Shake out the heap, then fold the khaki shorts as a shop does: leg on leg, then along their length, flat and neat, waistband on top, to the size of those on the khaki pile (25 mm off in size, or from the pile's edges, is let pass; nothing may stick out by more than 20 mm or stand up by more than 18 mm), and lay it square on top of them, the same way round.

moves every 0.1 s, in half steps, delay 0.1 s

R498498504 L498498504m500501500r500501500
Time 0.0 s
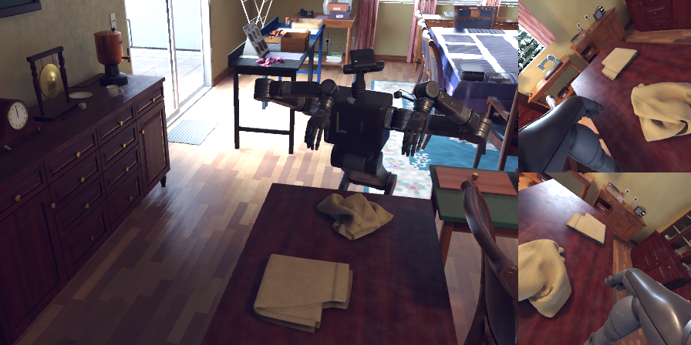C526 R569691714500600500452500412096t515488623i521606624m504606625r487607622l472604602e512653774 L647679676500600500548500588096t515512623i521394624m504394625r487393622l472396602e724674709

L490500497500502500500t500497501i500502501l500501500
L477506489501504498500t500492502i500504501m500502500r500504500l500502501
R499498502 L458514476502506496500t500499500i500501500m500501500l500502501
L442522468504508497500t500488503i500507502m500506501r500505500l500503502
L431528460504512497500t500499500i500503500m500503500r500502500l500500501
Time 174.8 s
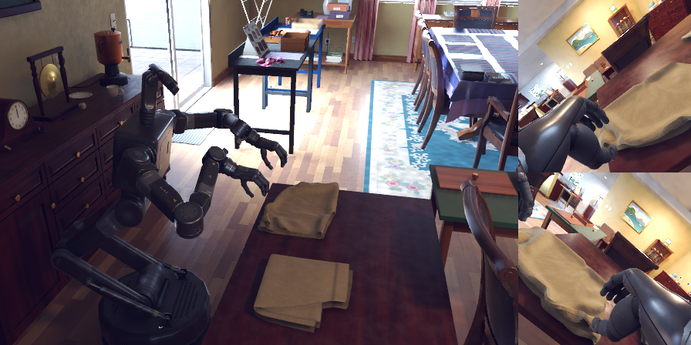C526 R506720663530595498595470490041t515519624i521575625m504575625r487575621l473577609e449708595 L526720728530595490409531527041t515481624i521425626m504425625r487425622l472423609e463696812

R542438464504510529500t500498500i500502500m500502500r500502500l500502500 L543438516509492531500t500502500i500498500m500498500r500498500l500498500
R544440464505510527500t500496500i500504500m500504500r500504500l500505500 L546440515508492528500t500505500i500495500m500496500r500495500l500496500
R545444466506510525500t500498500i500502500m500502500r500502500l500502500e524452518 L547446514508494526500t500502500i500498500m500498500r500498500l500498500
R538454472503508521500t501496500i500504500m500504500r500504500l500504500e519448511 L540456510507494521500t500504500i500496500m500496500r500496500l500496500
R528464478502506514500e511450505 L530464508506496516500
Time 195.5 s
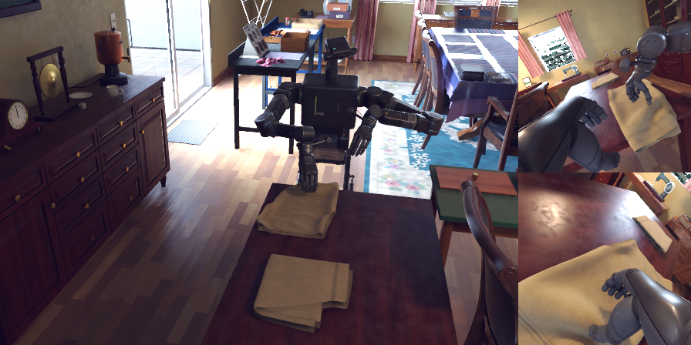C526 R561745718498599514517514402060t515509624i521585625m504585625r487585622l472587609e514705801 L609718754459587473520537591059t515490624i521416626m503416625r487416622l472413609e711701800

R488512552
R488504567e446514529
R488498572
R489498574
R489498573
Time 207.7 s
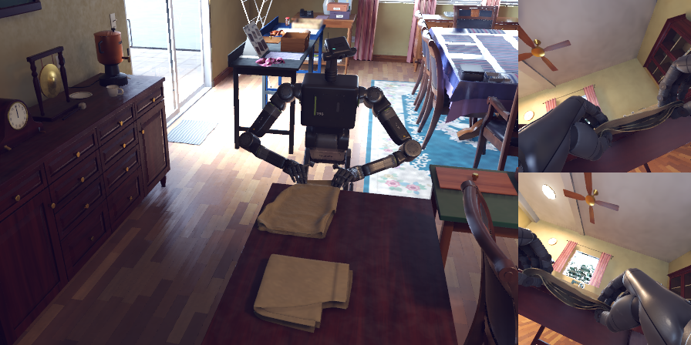C526 R558756750522538410491409459006t516537624i521557625m504558625r487557622l472559610e493750857 L591756743443538428509591541002t516458621i520441624m504441624r487442622l472441609e694741810

R500500504t504532484i499481492m501489495l500494500 Lt503478489i500516494m501509497r500503500l500502500
Rt503528486 Lt503477489l500502500
Rm500491496 L499498502i499517494m500509497r500502500l500502500
Lr500502500l500502500
Rt504528486m500490496r500498499l500499500 Lt502476488i498518493m500509496
Ri500481492 Lt503475488m501509496r500502500l501502500
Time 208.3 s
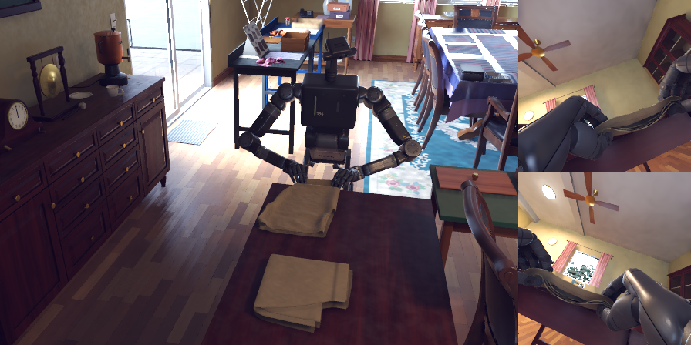C526 R558756751522538410491409459001t515540623i520556625m504556625r487551622l472553610e493750857 L591756743443538428509591541001t516458622i521441625m504443625r487446622l472444609e694741810

hold
Rt504529486i499480492l501499500 Li500519493m501510496
Ri496481492 Lr500502499l500501500
Rm501490496r500499500 Lt503474487
Rt505529485i502479491l500499500 Li501520492l500501500
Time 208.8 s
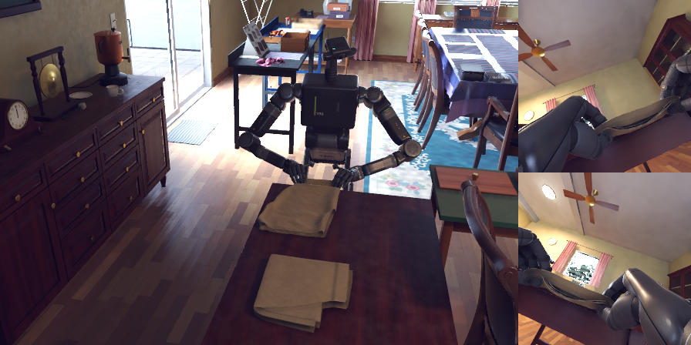C526 R558756750522538410491409459000t514541623i518557626m503555625r487549621l473551610e493750857 L591756743443538428509591541001t516458622i519441625m505443625r487448622l473446609e694741810

Rr500499500 L501496503m500510496r501502500
R503490508504500500500m501490495r500499500 L503490508504500500500l500501500e508490497
R503482517510500498500t503530485 L505482518510500498500m500511495
R505470527515500496500l500499500 L507470528517500497500t503473486
R507464532520500494500 L506462534520500494500
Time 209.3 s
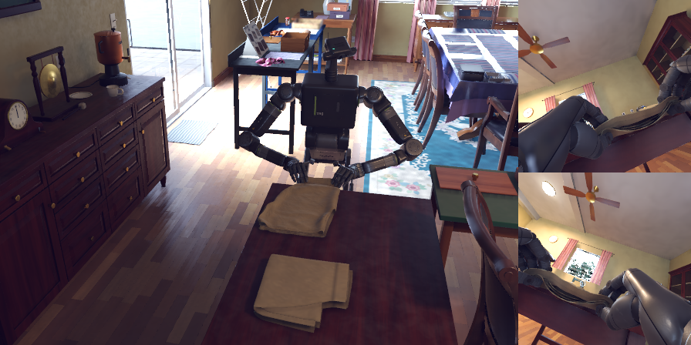C526 R558754753522543413490412454000t517541623i524555626m504555626r487548621l472550610e491748859 L592753746443544430510588547001t516459622i521442626m504444626r488449622l473447609e696739811

R508456535523498493500 L506456534523500493500
R507454532525498494500 L507454532525500494500
R507454528527500495500 L507454528527500495500
R507454523527500495500e475466470 L505452522527500495500t503472486
R504454520528500493500 L504454520528500493500
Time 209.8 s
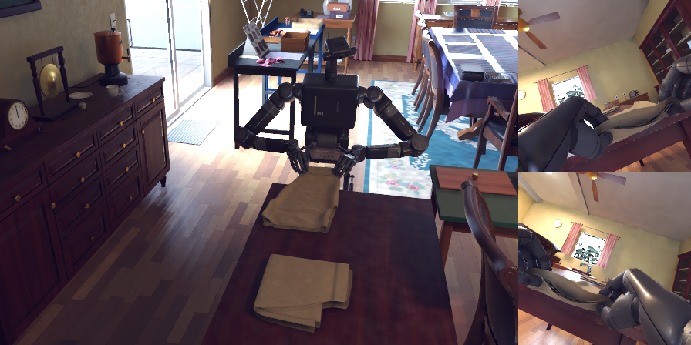C526 R560744760525559423486424437000t517541623i524555626m504555626r487548621l472550610e487744858 L593744753445559441514576563001t516459622i521442626m504444626r488449622l473448609e701734809

R503454517528500493500 L505456518528500493500
R504454515528500493500 L504454515528500493500i499520492r500501500l500501500e501454465
R504454515527498495500 L502454514527500495500e498452463
R503454512528498493500 L502454514528500493500
R503452512528500493500 L503452512528500493500
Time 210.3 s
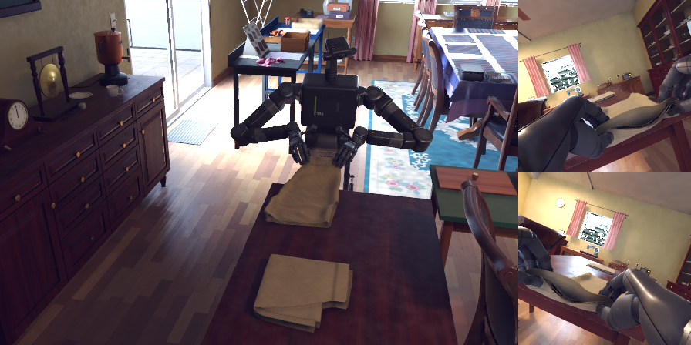C526 R561733765529575441483443420000t517541623i524555626m504555625r487548621l472550610e482734846 L594733758449575458517557581001t518459623i525443626m504444626r488450622l472448609e702721800

R503450512528500493500 L504452511528500493500m501511495
R503450512527500495500 L503450512527500495500
R504446511525500494500e503454448 L501448512525500494500
R504446511525500494500 L501446512525500494500
R502442510525500494500 L502442510523500493500
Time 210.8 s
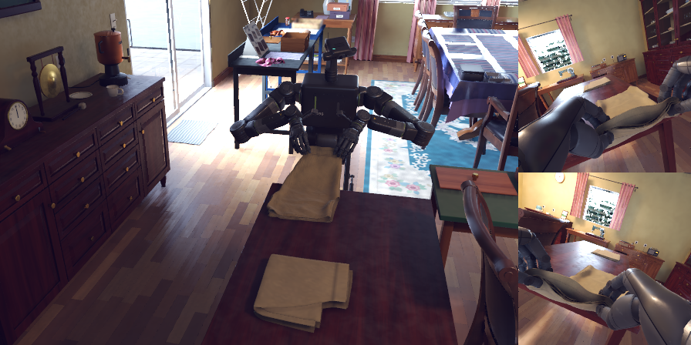C526 R561722768532584457480462410000t517541623i524555626m504555625r487548621l472550610e483726836 L595722760453584474519538590000t518459623i525443626m505445626r488450622l472448609e700712794

R502440510523500493500 L502440510523500493500
R504436511522498495500 L502438510522500495500e485446475
R504434511522498495500 L501434512522500495500
R502432510522500495500 L502432510522500495500
R500432509522500495500e509432462 L502432510522502495500
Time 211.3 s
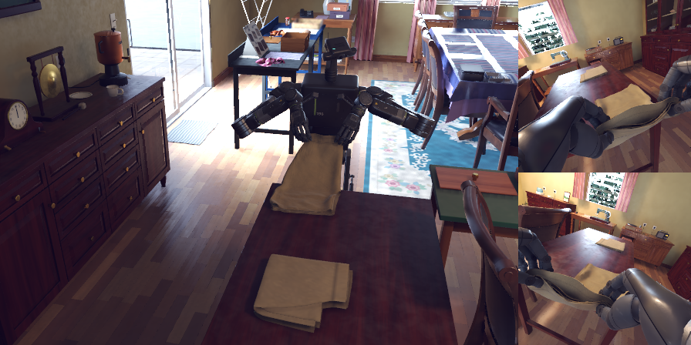C526 R562706771537590477479484404000t517541623i524555626m504555625r487548621l472550610e487712822 L596705763457590493520517596000t518459623i525443626m505445626r488450622l472448609e695696786

R501434507520500496500e500420471 L501434507522502495500
R501436507520500496500e496418480 L501436507520500496500
R501448507515500496500e494432488 L501448507515500496500
R502458505511500496500e493442497 L502460505511500496500t502471485
R500478504505500498500e493468501 L500478504
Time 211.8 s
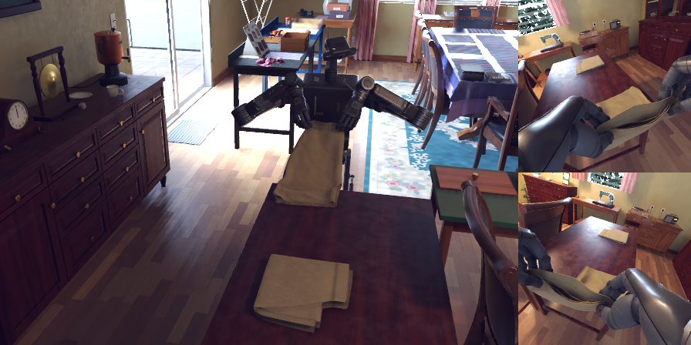C526 R562692772540591490479499402000t516541623i524555626m504555625r487548621l472550610e486694817 L596692765460591508521501598000t518459623i525443626m505445626r488450622l472448609e690687783

R499488502503500499500
hold
hold
R501498503
hold
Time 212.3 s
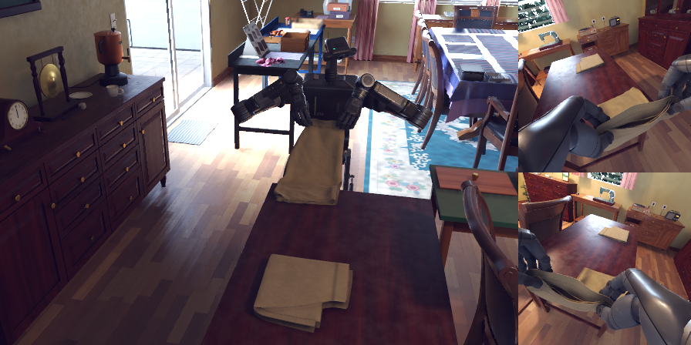C526 R562691773540591491479500402000t516541623i524555626m504555625r487548621l472550610e486693817 L596691765460591508521500598000t518459623i525443626m505445626r488450622l472448609e689686782

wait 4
R501494503e499492502 L501498503502500501500
R501492503501500503500e496482503 L501496503
R501486503500500504500e496472503 L502496501501500503500
R503484504500500504500e498472499 L502496501501500503500
R504484502500500504500e504476495 L502494501500500504500
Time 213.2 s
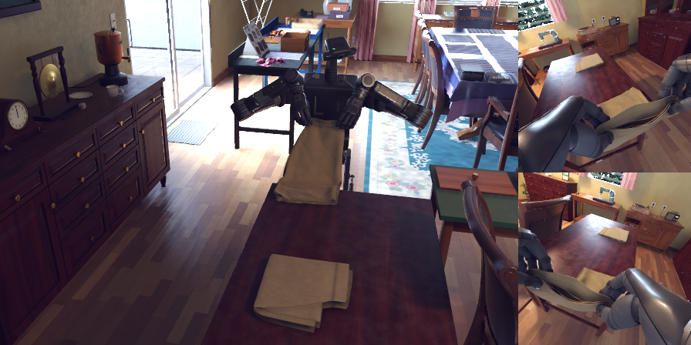C526 R563689773538592491479500402000t516541623i524555626m504555625r487548621l472550610e485688817 L596691765459591509521500598000t518459623i525443626m505445626r488450622l472448609e690686783

R502484501502500505500e505480494 L502494501
R501484503e504480497 L502494501501500503500
R502488505501500503500e500482500
R501492503e499488502 L501496503
hold
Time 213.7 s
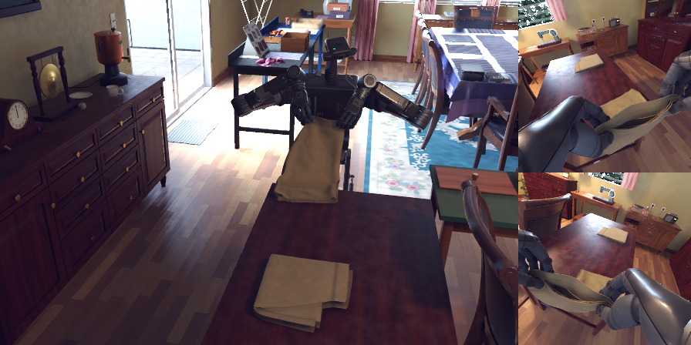C526 R563687773535593492479500402000t516541623i524555626m504555625r487548621l472550610e486684817 L596690765457590510521499598000t518459623i525443626m505445626r488450622l472448609e691687783

hold
hold
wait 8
R504496502 L504496502
R509498500 L509496500
R515498501501500498500 L516494499
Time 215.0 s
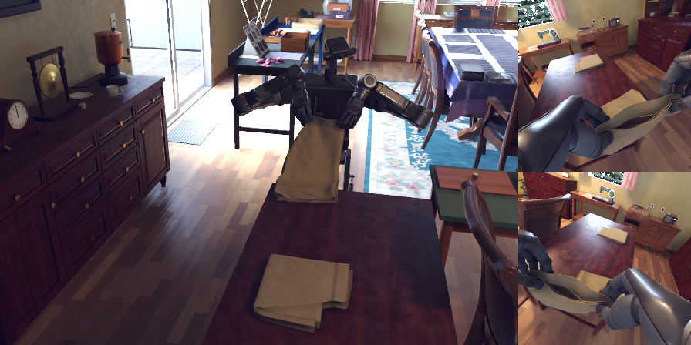C526 R564687772535593492479500402000t516541623i524555626m504555625r487548621l472550610e487683816 L597690765457590510521499598000t518459623i525443626m505445626r488450622l472448609e691687783

R518498500499500497500 L519494498
R521498499499500497500 L521494497498500499500
R523498498499500497500 L523494498
R523498498 L523494498
R521498499499500497500 L521494499
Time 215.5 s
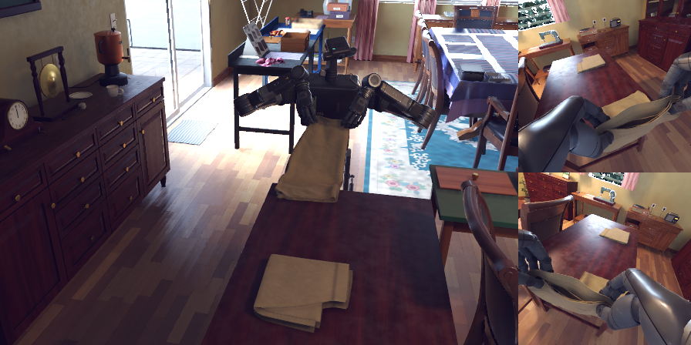C526 R569687771537593492479500402000t516541623i524555626m504555625r487548621l472550610e490683813 L603689764458590509521500598000t518459623i525443626m505445626r488450622l472448609e696687786

R516498499 L516494499
R510498498499500497500 L512496499499500497500
hold
R501498503
hold
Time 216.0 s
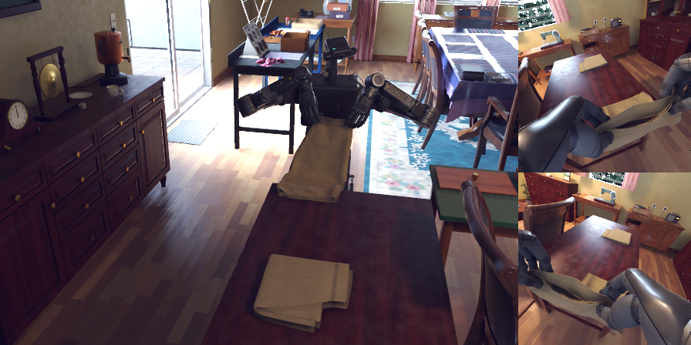C526 R572687771538592492479500402000t516541623i524555626m504555625r487548621l472550610e492683812 L605688763459591509521500598000t518459623i525443626m505445626r488450622l472448609e697687787

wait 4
R497504496 L496502498
R495512491 L495508493
R492520485 L492516485
R490526480 L490522480
R487530476499500497500 L489526477
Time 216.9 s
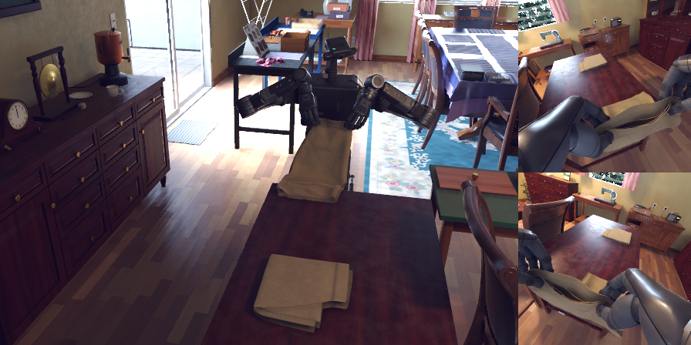C526 R571690768538592492479500402000t516541623i524555626m504555625r487548621l472550610e491686813 L604691761459591509521500598000t518459623i525443626m505445626r488450622l472448609e697689787

R486532473 L488528474499500497500
R485532471 L487528472
R488532470 L487528472
R489532468 L490528471
R491530469 L491528469
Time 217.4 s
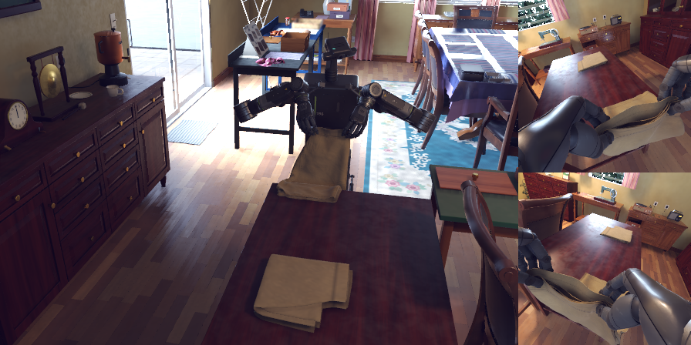C526 R568699761539592492479500402000t516541623i524555626m504555625r487548621l472550610e489693815 L601699753460591509521500598000t518459623i525443626m505445626r488450622l472448609e694693785

R491528467 L492528465500500500500
R492528465 L492528465
R492528465 L492526465
R492526465 L493526463
R491520463e503508499 L491522463
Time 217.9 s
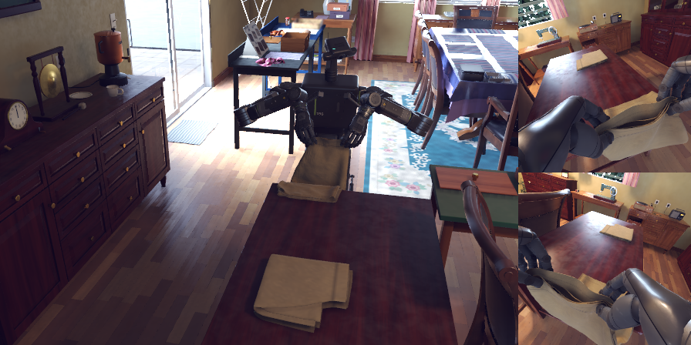C526 R566707751539592492479500402000t516541623i524555626m504555625r487548621l472550610e489698815 L599707744460591509522500598000t518459623i525443626m505445626r488450622l472448609e692698785

R490518460e504506497 L491520463
R490516460e507506495 L490516460
R490516460e510508494 L489516459
R489514459 L490514457
R490514457 L490514457
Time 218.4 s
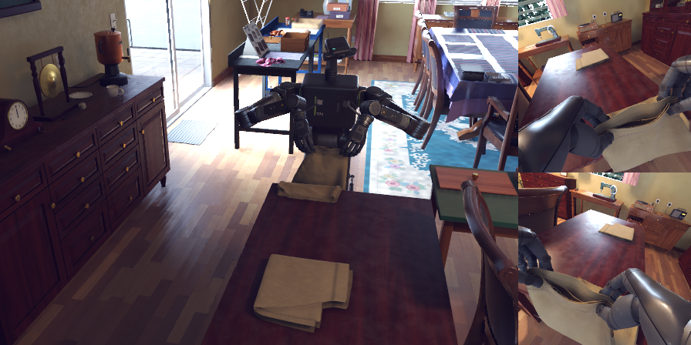C526 R563712741539592492479500402000t517541623i524555626m504555625r487548621l472550610e491699813 L597712733460591509522500598000t518459623i525443626m505445626r488450622l472448609e688700783

R490516457501500498500 L491514458
R491516458 L490516460500500500500e478500490
R490518460501500498500 L490518460503500499500
R490518460503500499500 L491518458
R490520460 L489518459503500499500
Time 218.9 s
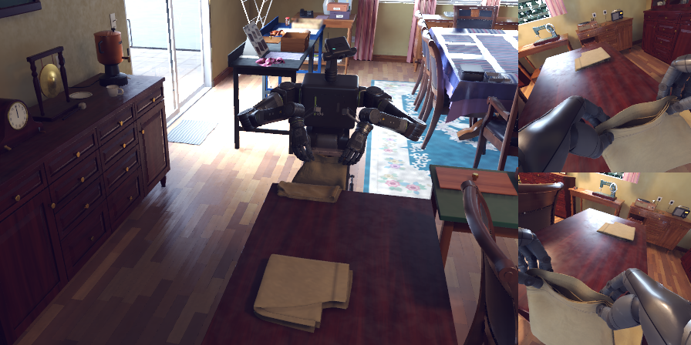C526 R561717729540591493479502402000t516541623i524555626m504554625r487548621l472550610e495701810 L594717722461591511522498598000t518459623i525443626m505445626r488450622l472448609e682700780

R489520459503500499500 L490520460503500499500
R490522462503500499500 L490520462504500500500
R491522463504502500500 L491522463
R492524465504502500500 L492524465504498500500
R491526467505500498500 L492528465505500498500
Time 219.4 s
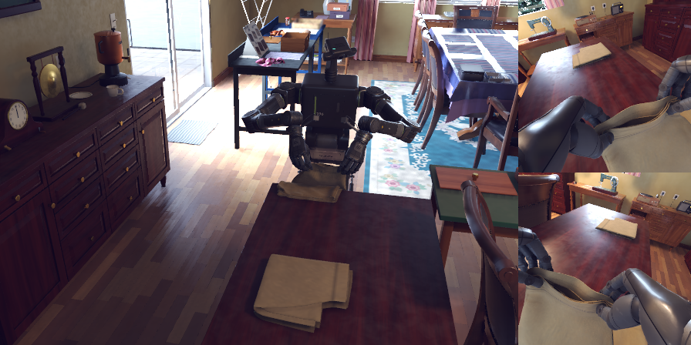C526 R559723719541591496479506402000t516541623i524555626m504554625r487548621l472550610e501702807 L592723712461591514522495597000t518459623i525443626m505445626r488450622l472448609e674702778

R491530467505500498500 L491530467505500498500
R491534467505500498500 L491532469505500498500
R494534471504500500500 L493534472505498498500
R495536473505500498500 L493536472505500498500
R493536477505500498500 L494536475505500498500
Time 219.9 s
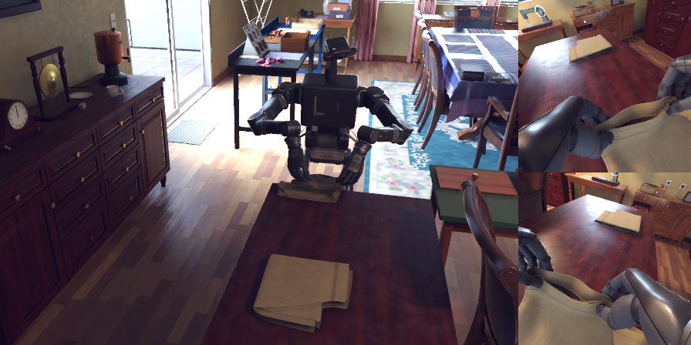C526 R557732710542591501479511403000t516541623i524555626m504554625r487548621l472550610e508703803 L590732703462591519521489597000t518459623i525443626m505445626r488450622l472448609e665703776

R493538477505502498500 L495538478505500498500
R493536481504502500500 L496536480505500498500
R496534485504500500500 L496534485504500500500
R498528490504500500500 L496528489503498499500
R499520493503500499500 L498522495503498499500
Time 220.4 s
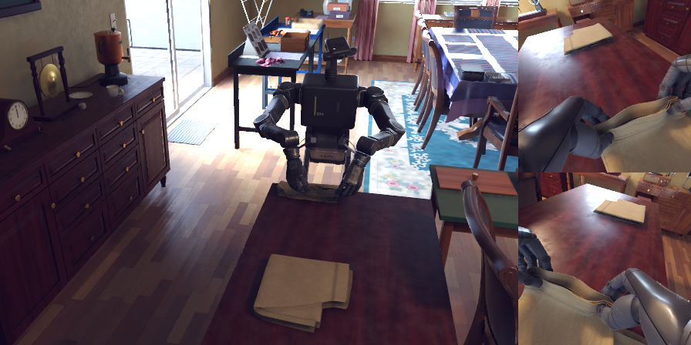C526 R556742705543590506479516403000t516541623i524555626m504554625r487548621l472550610e515704801 L589742698463590524522484596000t518459623i525443626m505445626r488450622l472448609e656704775

R499510497 L499510497
hold
R499498502500500500500
hold
R501496503
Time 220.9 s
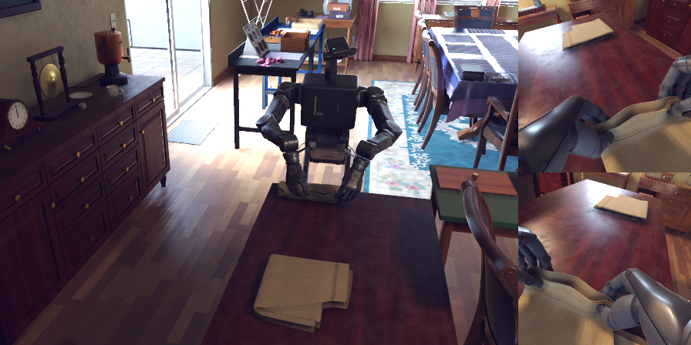C526 R555744704543590507479517404000t516541623i524555626m504554625r487548621l472550610e517705800 L589744697463590524521483596000t518459623i525443626m505445626r488450622l472448609e655704775

hold
hold
R500498500 L500498500
R499500497 L499500497
R498500495497500501500 L496500494497500501500
R497500492496500500500 L496500494496500500500
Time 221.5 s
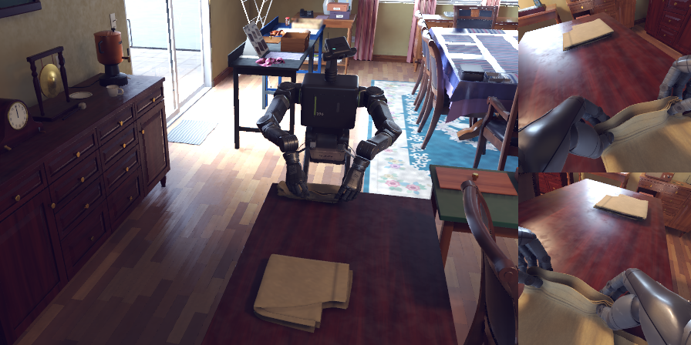C526 R555744703543590507479517404000t516541623i524555626m504554625r487548621l472550610e518704800 L589744696463590524521483596000t518459623i525443626m505445626r488450622l472448609e653704775

R497502492496502500500 L497502492496500500500
R497502492 L497502492
R498502495497500501500 L499500493497500501500
R500498496497500501500 L498498495
R500498500
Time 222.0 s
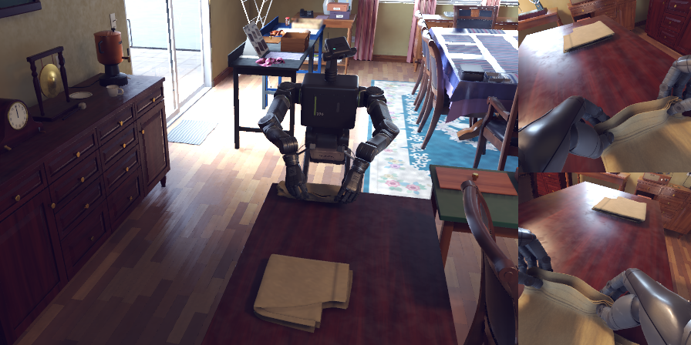C526 R555745701543590504479515403000t516541623i524555626m504554625r487548621l472550610e519704799 L588745693463590522521485597000t518459623i525443626m505445626r488450622l472448609e651703775

hold
hold
R501498503
hold
R502498501497500501500t502527487i495482493m501491496l500501500 L501498503497500501500t501473487i495517493m500509495
R500496500495500502500t501515494i496490496m500495498r500504500l499505500 L500498500496500500500t499485494i495511496m499505497r500497500l500497500
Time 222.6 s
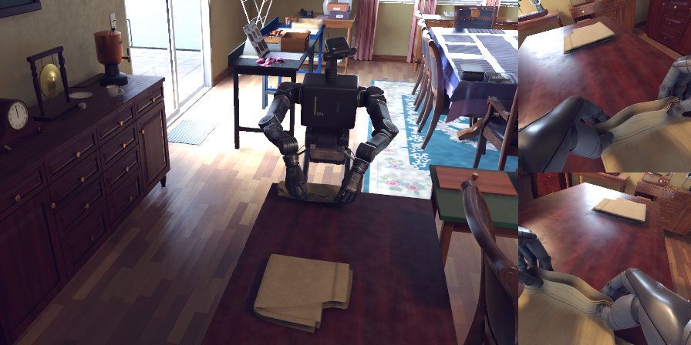C526 R555745700542590503479514403000t516541623i523556626m504554625r487548621l472550610e520704799 L588745693463590521521486597001t518459623i525443626m505445626r488450622l472448609e651703775

R499496497493500501500t499499500i498500499m500503500r500510500l500509500 L498498499493500501500t498501500i497502499m499498499r500493500l501494500
R499496497493500501500t500493501i500503499m500505500r500510500l500510500e498496499 L496496498493500501500t498506501i498499499m499496499r500493500l500493500
R499498497493500501500t500492501r500508500 L499496497492500503500t498509501i499497499m500495499r500492500l499491500
R499496497493500501500t500491501i499504499m500506499r500506500l500506500 L499496497492500503500t498508501i499496499m500495500r500493500l500493500
R499498497493500501500t500493501i500504499m500504500r500505500l500505500 L499498497493500501500t499508501i499495500m500495501r500493500l500493500
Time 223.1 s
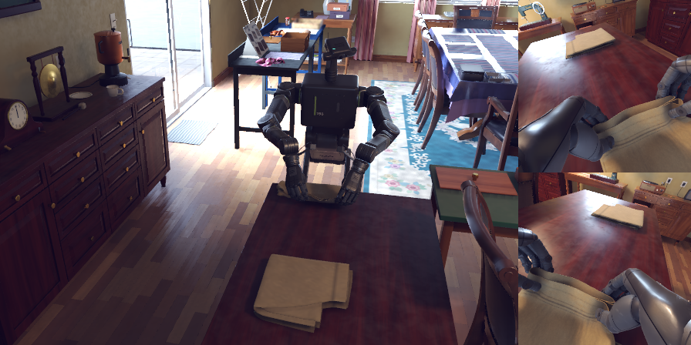C526 R555745699541591498479508403012t515533624i521560625m504560625r487560621l472561610e518705800 L587745691462591516521492597014t515468624i521439625m504439625r488440622l472438609e652705776

R500496496492500503500t500496500i500504500m500504500r500505500l500505500 L499498497493500501500t500504500i500496500
R499496497492500503500t500497499i500504500m500504500r500504500l500505500 L497496496493500501500t500503500i500496500m500496500r500495500l500495500
R499496497493500501500t500498500i500503501r500504500l500504500 L499496497493500501500
R497498496495500502500t500496500i500504500m500504500r500504500l500505500 L496494498493500501500t500503500i500496501m500496500r500496500l500495500
R500496496495500502500i500503500m500503500r500504500 L499496497493500501500l500497500
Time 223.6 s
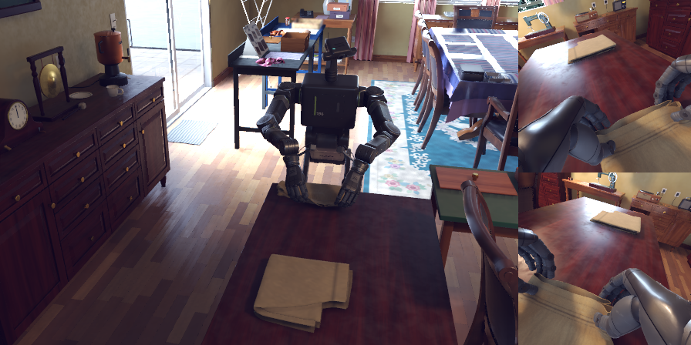C526 R554745697540591493478502402024t515527624i521566626m504566625r487567621l472569610e517706801 L587745690461592510522498598025t514473624i521433625m504433625r488433622l473431609e653706776

R500496496493500501500t500495500i500505500m500505500r500504500l500505500 L499496497493500501500t501504500i500496500m500496500r500496500l500496500
R499496497493500501500t500497500 L499496497495500502500
R496496498495500502500t500496500i500504500m500504500r500504500l500504500 L497496496495500502500t500504500i500496500m500496500r500496500l500496500
R499494497493500501500t500497500 L497496496495500502500t500503500
R500496496493500501500t500495500i500504500m500504500r500504500l500504500 L499496497493500501500t500505500i500496500m500496500r500496500l500496500e503498499
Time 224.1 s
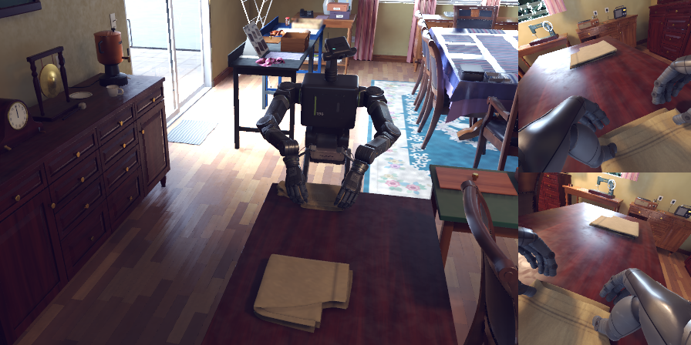C526 R554745695539591488479496402036t515522624i521572625m504572625r487573621l472575610e517706801 L586745688460591506522503598035t515478624i521428626m504428625r488427622l473425609e653707776

R499496497493500501500 L499496497492500503500l500497500
R497496492492500503500r500502500 L499496493490500502500i500498500m500497500r500497500
R494494484488500503500 L498494486488500503500i500499500l500499500
R495494478483500503500i500501500m500501500r500501500l500501500 L495492478483500503500t500501500i500499500l500499500
R494490475478500505500 L493490472478500505500i500499500l500499500
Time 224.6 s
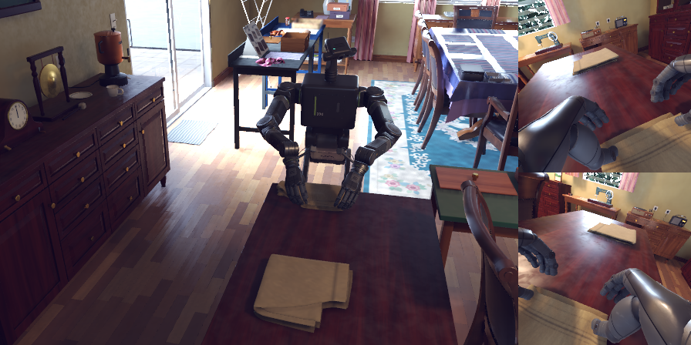C526 R553744691537590479479487403043t515518624i521575625m504576625r487576621l472578610e517707801 L586744684458591497522514597042t515482624i521425625m504424625r488424622l472422609e654707776

R495480478475500506500 L493480477475500506500
R496466485478500505500 L495466487480500506500
R498452495485500504500 L498452495485500504500
R500444500489500504500 L499444502488498503500
R496446509 L503446508494498499500
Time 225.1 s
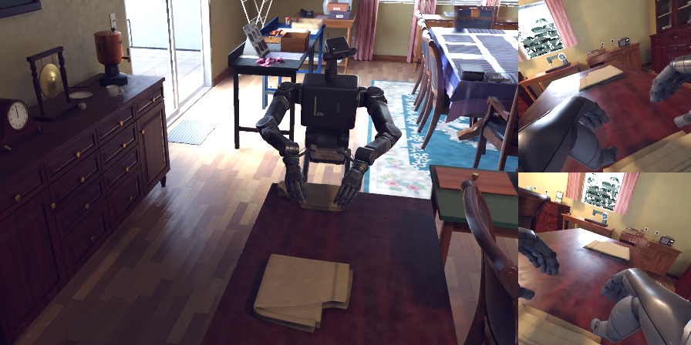C526 R552736686534588465480471407043t515518624i521576625m504576625r487576621l472579610e516707801 L585736679455587482521530593043t515482624i521424625m504424625r488424622l472422609e656707776

R493452519498502504500e478480505 L503452517
R492456531503502504500 L502456528500500496500
R489460541505502504500 L506460538501498494500
R488464548505500503500 L508464544503498495500
R486464551505500503500 L509464546504498495500e535486501
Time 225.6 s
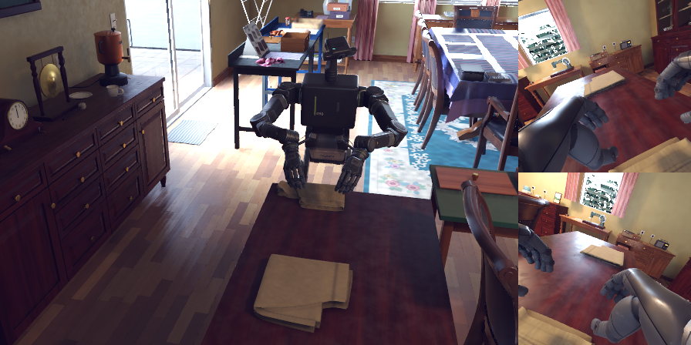C526 R550725694530589466479471406043t515518624i521576625m504576625r487576621l472579610e507703804 L586726686458589481520529594043t515482624i521424625m504424625r488424622l472422609e663704776

R486466553505500504500 L508464548503500495500
R486466551505502504500 L508466548503500495500
R487468549505500503500 L507468546503500495500
R488468548505500503500 L509468542503500495500
R491470547505500504500 L507470541503500495500
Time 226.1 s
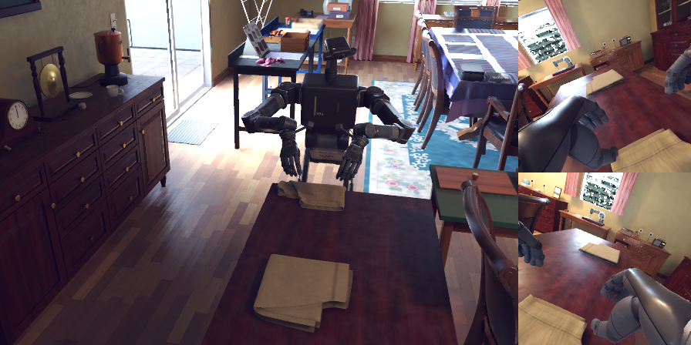C526 R546718706527591469480474406043t515518624i521576625m504576625r487576621l472579610e497702810 L588718697463591483521526594043t515482624i521424625m504424625r488424622l472422609e671701777

R491470547505502504500e473482516 L508472544504500495500
R493472548505500503500 L507472546504498495500
R492474549505500503500 L510472545503498495500
R493474548505500503500 L508472544503500495500
R492476545 L509478542503500495500
